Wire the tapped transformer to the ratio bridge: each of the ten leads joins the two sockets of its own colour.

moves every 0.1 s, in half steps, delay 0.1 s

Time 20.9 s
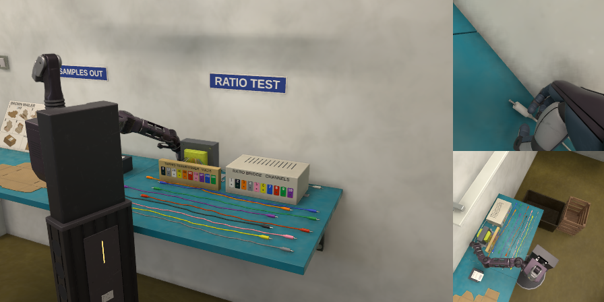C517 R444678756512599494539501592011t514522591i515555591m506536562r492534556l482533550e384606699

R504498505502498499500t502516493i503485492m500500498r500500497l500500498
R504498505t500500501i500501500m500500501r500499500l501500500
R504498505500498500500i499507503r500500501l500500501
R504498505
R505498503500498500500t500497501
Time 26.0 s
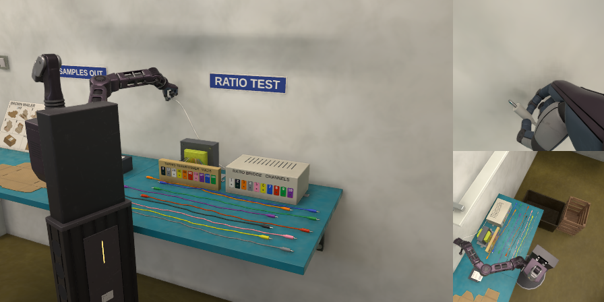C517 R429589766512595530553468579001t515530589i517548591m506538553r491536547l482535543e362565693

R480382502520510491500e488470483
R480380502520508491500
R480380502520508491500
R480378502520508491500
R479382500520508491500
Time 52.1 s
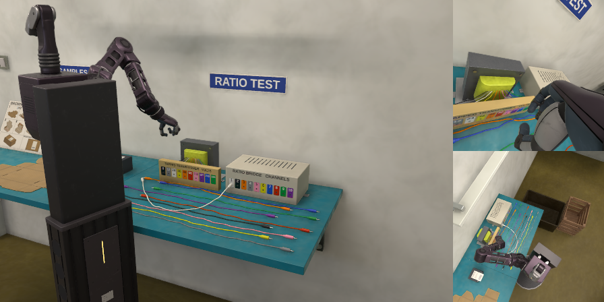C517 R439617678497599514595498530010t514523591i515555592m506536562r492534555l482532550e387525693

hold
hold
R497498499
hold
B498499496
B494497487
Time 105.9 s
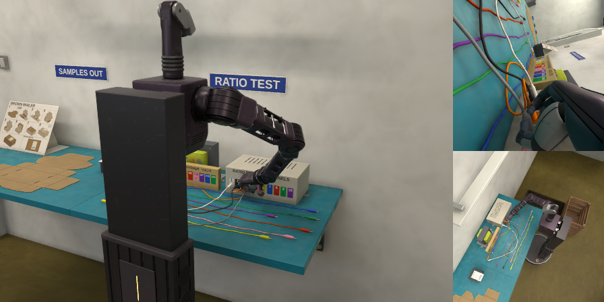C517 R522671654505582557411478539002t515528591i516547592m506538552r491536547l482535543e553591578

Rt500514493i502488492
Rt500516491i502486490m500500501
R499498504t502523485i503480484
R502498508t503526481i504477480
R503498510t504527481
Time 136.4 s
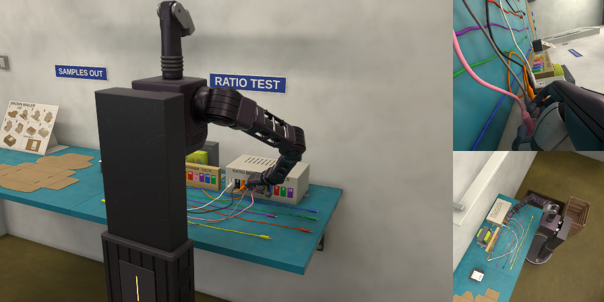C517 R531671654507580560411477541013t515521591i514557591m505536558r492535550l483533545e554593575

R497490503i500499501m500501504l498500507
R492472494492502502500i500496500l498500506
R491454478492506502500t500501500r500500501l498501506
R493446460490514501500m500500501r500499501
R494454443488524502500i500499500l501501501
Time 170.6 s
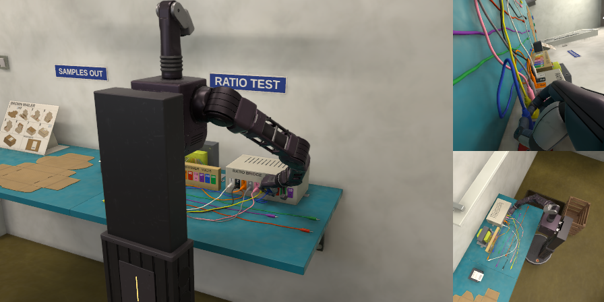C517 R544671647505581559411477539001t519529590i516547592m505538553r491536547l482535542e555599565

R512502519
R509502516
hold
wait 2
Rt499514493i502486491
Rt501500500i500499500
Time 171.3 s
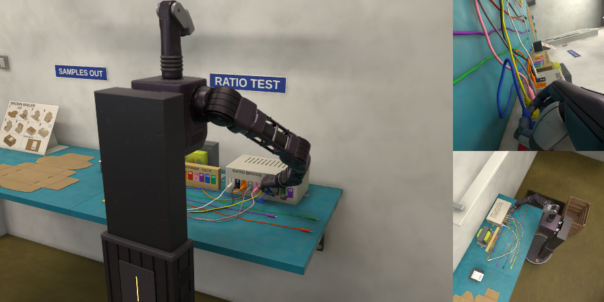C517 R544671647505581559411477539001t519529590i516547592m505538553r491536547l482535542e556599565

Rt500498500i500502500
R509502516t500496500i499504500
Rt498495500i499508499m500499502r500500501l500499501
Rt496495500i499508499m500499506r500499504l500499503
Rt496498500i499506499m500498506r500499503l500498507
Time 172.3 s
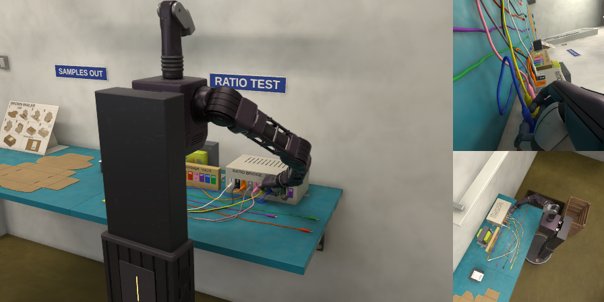C517 R545671647506580560411477540009t515524591i515555591m505536562r493534555l483531549e556599564

R491502497l497502505
R488502489l498502504
R486502483496502501500l498502502
R487500479l500501499
R489500480l501500498
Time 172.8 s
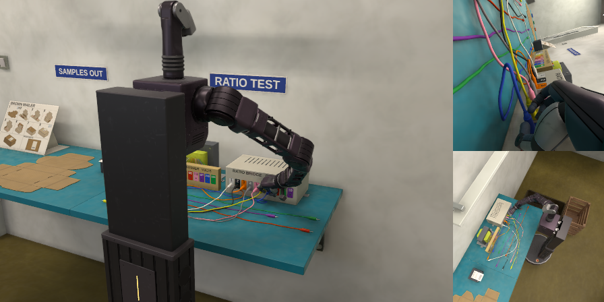C517 R543672645506581558412477541008t515525590i515554591m505536562r493534555l479533554e558599561

Rl502500497
hold
hold
R497498503t500504500i500496500r499500500l501500499
R497496503l502499499
R497496503i500495500
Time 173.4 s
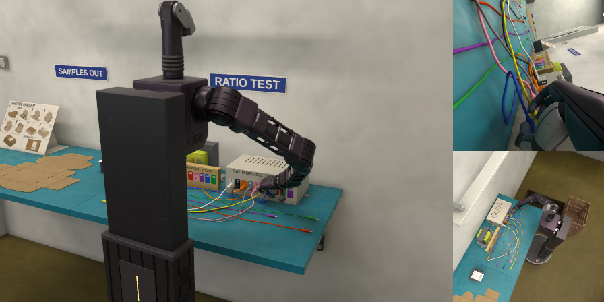C517 R543672644506582558412477541005t514527590i515552591m505536562r492534555l481533551e559598560

R497498503t500502500i501495500
R500498506i501495500
R501498508t500497500i501495500
R503498510i500495500
R506500511t499504498i500496498
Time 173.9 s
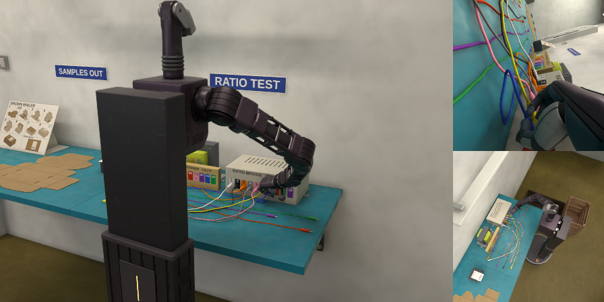C517 R542671644505582558412477541001t516527590i516545592m505536562r492534555l482532550e558598561

R508500512t501516492i502489492m500500498r500500498l500500498
R511500515t503525485i505482484m500500497
Rt503526483i505479482r500500497l501500498
R510500511m500500497l501500498
R508498512m500500497r500500498
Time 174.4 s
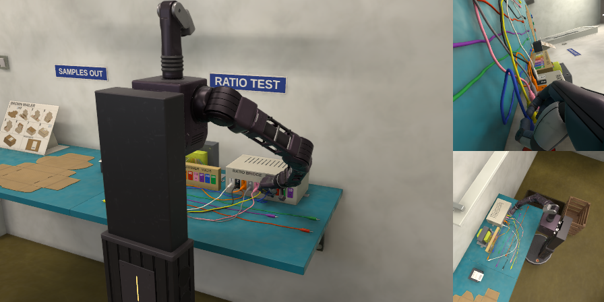C517 R543671645505582558412477541000t517529590i516545590m505536560r492534553l483532548e557599562

R506498513t502525482r499500498l500500498
Ri505478482m500500497r499500498l500500498
hold
R505498509i505478481m500500497r500501498l500501498
R504498505
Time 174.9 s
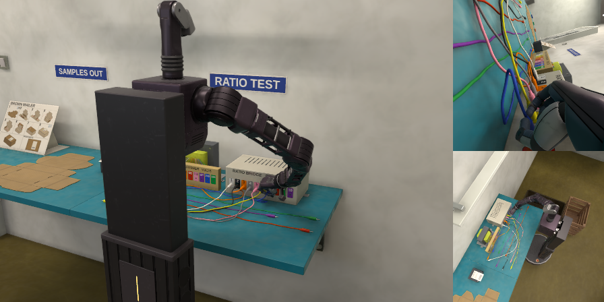C517 R543671645505582558412477541000t517530590i516545591m506536555r492534550l482533545e558599562

hold
Rt502526481m500501499r500501498l500501499
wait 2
Rt502523484i505479483r500501500
Rt500513493i502490492m500500504r500499503l501499503
Rt498499500i499504499m500501506r500499507l501499506
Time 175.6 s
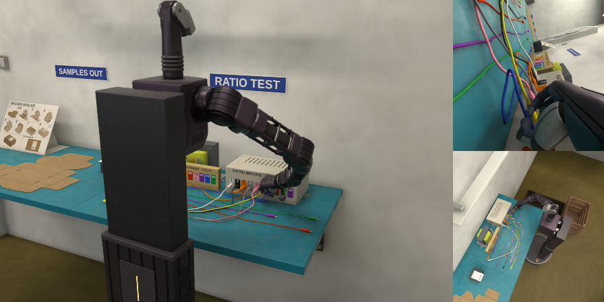C517 R543671645505582558412477541000t516530590i516545591m506537553r492535548l482534543e558598561

Rt498493501i498510500m500501506l500499505
Rt498492502i498511501m500500504
Rt498493501i498510502r500500502l500500502
Rt500498499i500502500m500500501
Rt500501499i500499500m500499502
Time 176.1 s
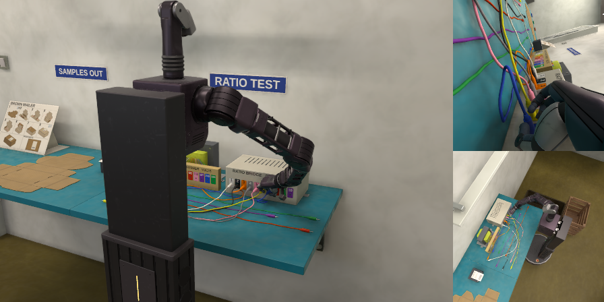C517 R543671646506582558412477541011t514523591i514556592m506538560r492534554l482533549e558598562

R496490495
R493476492
R496458480497506499500
R502448466494514500500
R509450451492524501500
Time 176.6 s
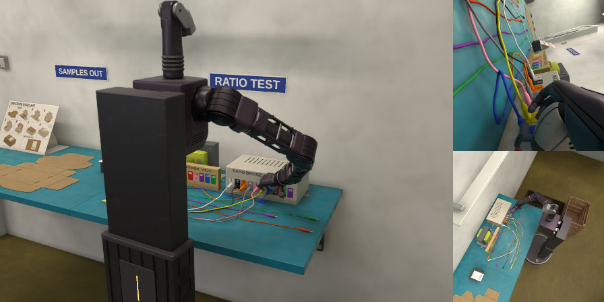C517 R543667644507582557412477542009t514524590i514555592m506536562r492534555l482533550e561595559

R516462444490534501500
R519474443488538502500
R522482445488542502500
R522488445490542501500
R524490444492542501500
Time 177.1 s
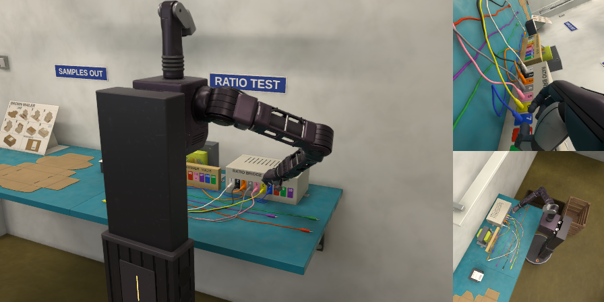C517 R548659630522587545430482569009t514524590i514555592m506536562r492534555l482533550e570583544

R523494442492542501500
R524496444493542498500
R524498444493542498500
R524498446494542496500
R524498446495542497500e500494466
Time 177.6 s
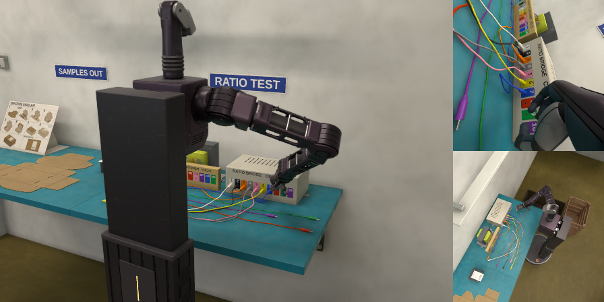C517 R554658617534589531455487588009t514524590i514555592m506536562r492534555l482533550e571581534

R524500446495542497500
R524500446493542498500
R524502446493542498500
R524504446493542498500
R524510446493542498500
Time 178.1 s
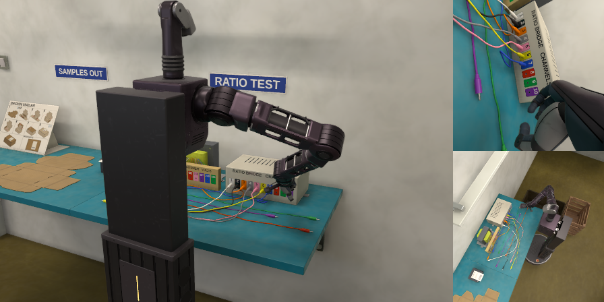C517 R562658602544589511492492599009t514524590i514555592m506536562r492534555l482533550e571580525

R525518448492542496500
R523528448494542494500
R523538448492542490500
R524548450490540489500
R522550457491536490500
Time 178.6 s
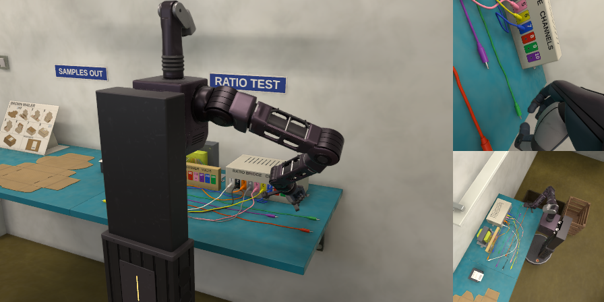C517 R568664588548587489527497596009t514524590i514555592m506536562r492534555l482533550e569585525

R514544466493528492500e492528520
R510530478494518494500
hold
R499504498
R497500499500502500500
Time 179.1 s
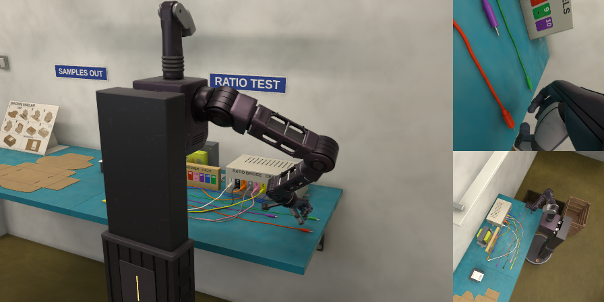C517 R572672581549584477543500590009t514524590i514555592m506536562r492534555l482533550e568589527

hold
hold
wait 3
R499498503
hold
hold
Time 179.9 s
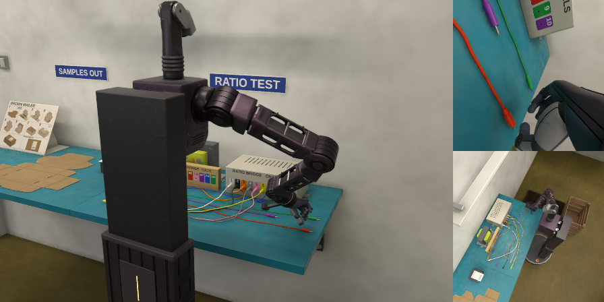C517 R572672581549584476543500590009t514524590i514555592m506536562r492534555l482533550e568589527

hold
R498514501
R498530501
R498540501
R499538503
R498532501
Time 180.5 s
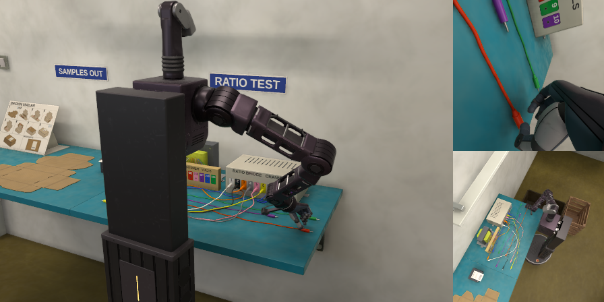C517 R572678581549584476543500590009t514524590i514555592m506536562r492534555l482533550e566593529

R498526501
R498514501
R498506501
hold
hold
Rt501504501i501496501
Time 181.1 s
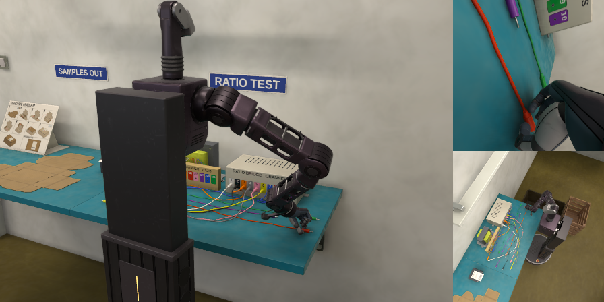C517 R572681581549584477544499590009t514524590i515555591m506536562r492534555l482533550e565595530

hold
Ri501495500
Ri501495500
Ri501495500
Rt500498500i500494500
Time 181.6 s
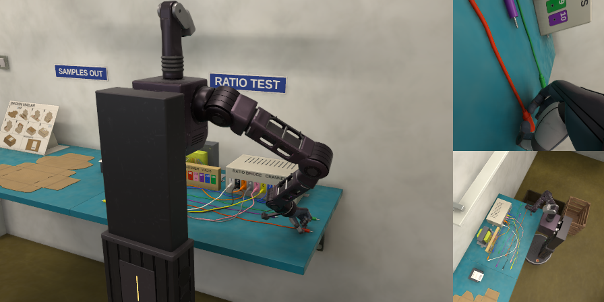C517 R572681582549584477544499590005t514527591i515553592m506536562r492534555l482533550e565595530

hold
Ri501494500
hold
Rt501503498i501497498
Rt501508497i501492496m500500498r500500498l500500498
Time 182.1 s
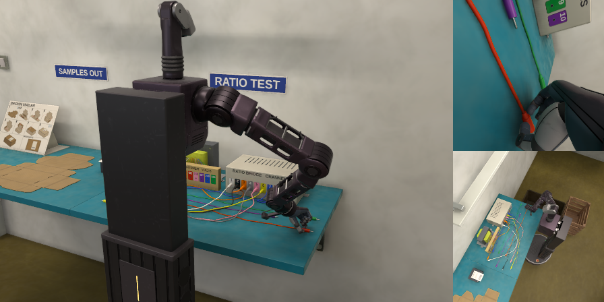C517 R572681582549584477544499590005t514526591i515551592m506536562r492534555l482533550e565595530

Rt501512495i502488494m500500497
Rt501511495i502489494r500500498l501500498
Ri502489495m500500497r500500498l501500498
Rr500500498
R497502497m500500497r500500498l500500498
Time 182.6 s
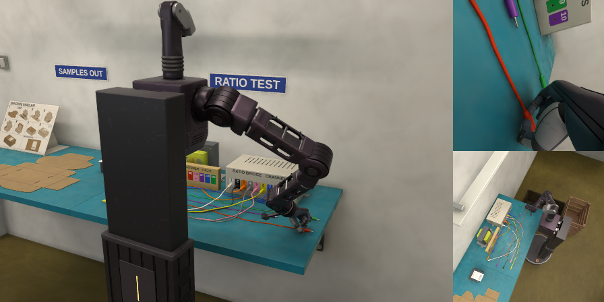C517 R572681582549584477544499590001t514529590i515550591m506537558r492534552l483533547e565595530

R497500497r500500498l500500498
R497498497
R496492499498498501500i502488494m500500498r500500498l500500498
R492478501496494501500t501508496i502490495m500500498r500500498
R487466506492486502500t501504498i501494497m500500498l500501498
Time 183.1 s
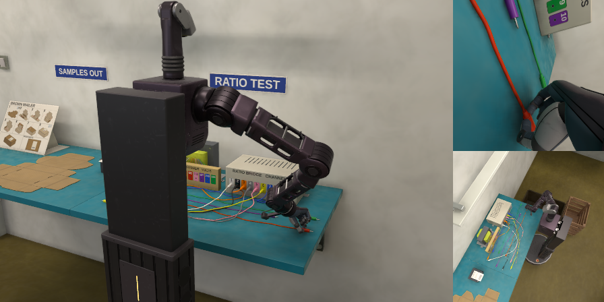C517 R571680582549584476542501591001t514529590i516549592m506537555r492534549l482533544e565594530

R482460510487476504500t501503498i500495497m500501498r500501498
R475464521483468506500
R471472528483464506500l500501499
R467480536485462505500t500505498i501495498r499501499
R465488541486462502500e507488527
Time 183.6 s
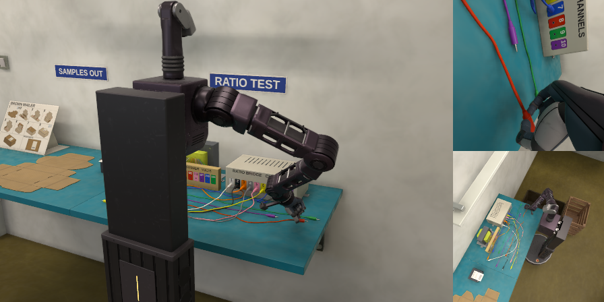C517 R566672587551583479518514597002t515528590i515548591m506538553r492535547l482535543e568588530

R464490545490462501500
R463494548494462500500
R465494547498462501500
R464494545502460499500
R466494543506460500500
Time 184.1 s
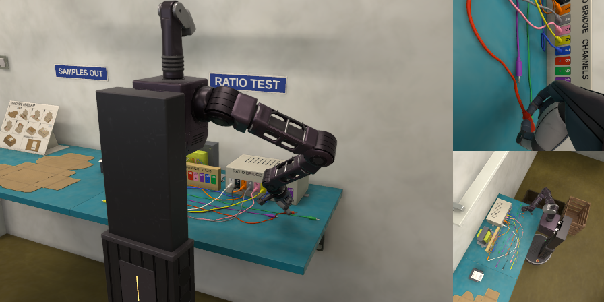C517 R558670598556582493486518597002t514528590i515548592m506538553r491535547l482535542e569588536

R464494543511462503500
R466494545515462506500
R470494543517464507500
R474494542520464508500
R478496541520466510500
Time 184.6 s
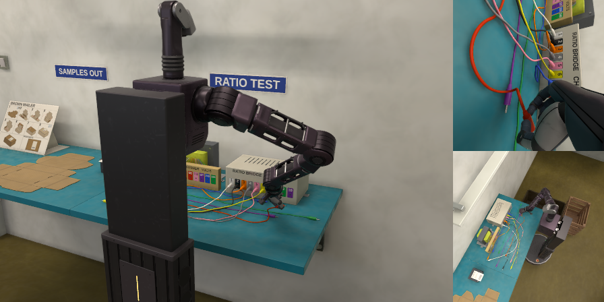C517 R551669608552584517459508591002t514528590i515548592m506538553r491535547l482535542e569588538

R481496540523468512500
R485498538523468513500
R490498539525468517500t501506498i501494497r500501500
R490498539523468520500t501505498i501495497
R493500538521472519500t501506498i501494497
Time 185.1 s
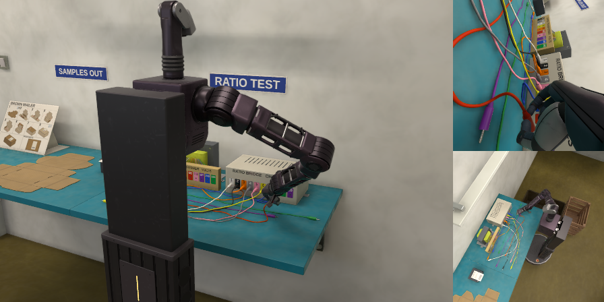C517 R547669619534583545436485575002t514528590i515548592m506538553r491536547l482535542e567592535

R500504532519474519500t501507497i501493496
R505506530519476519500t501509496i501492495
R507504529520476523500t502510496i502491495
R505502536521476525500t502511495i502489494
R507502540519476525500
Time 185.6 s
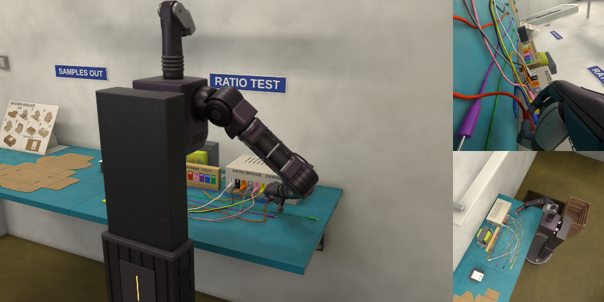C517 R547670628505577563426460554002t515529590i517548592m506538553r491536547l482535542e552612533

R505502542518474524500i501489493
R505500542512474519500t501507497i499492495
R503500537506476513500t501504498i498495496
R501500523
R501500508500494500500i500495497
